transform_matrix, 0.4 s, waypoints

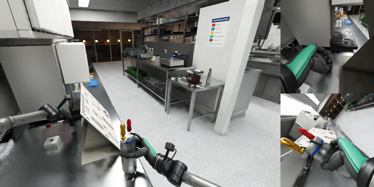R 493 219 114, -27 96 -3, 96 27 0, 51, tips 15 10 124, 21 76 125, 5 75 125, -13 78 121, -27 89 109. L 640 651 91, 56 -10 -82, -37 -92 -14, 20, tips 15 -30 124, 24 -66 125, 7 -64 125, -10 -40 62, -21 -39 56. Base. Camera 108 28 535, 88 28 -39, 29 -96 -1
right matrix: -0.011 0.964 -0.266 0.493 0.028 0.266 0.963 0.219 1.000 0.003 -0.029 0.114; gripper: 0.051; thumb: 0.015 0.010 0.124; index: 0.021 0.076 0.125; middle: 0.005 0.075 0.125; ring: -0.013 0.078 0.121; little: -0.027 0.089 0.109
left matrix: 0.745 -0.367 0.557 0.640 -0.378 -0.920 -0.099 0.651 0.549 -0.137 -0.824 0.091; gripper: 0.020; thumb: 0.015 -0.030 0.124; index: 0.024 -0.066 0.125; middle: 0.007 -0.064 0.125; ring: -0.010 -0.040 0.062; little: -0.021 -0.039 0.056
base: 0.000 0.000 0.000

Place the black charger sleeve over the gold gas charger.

right matrix: -0.010 0.964 -0.266 0.493 0.029 0.267 0.963 0.219 1.000 0.002 -0.031 0.114; gripper: 0.036; thumb: 0.016 0.025 0.123; index: 0.020 0.070 0.124; middle: 0.004 0.068 0.123; ring: -0.012 0.076 0.121; little: -0.028 0.090 0.109
left matrix: 0.804 -0.090 0.588 0.620 -0.163 -0.984 0.072 0.641 0.572 -0.154 -0.805 0.199; gripper: 0.005; thumb: 0.016 -0.045 0.119; index: 0.023 -0.056 0.123; middle: 0.006 -0.057 0.122; ring: -0.010 -0.041 0.057; little: -0.021 -0.040 0.053
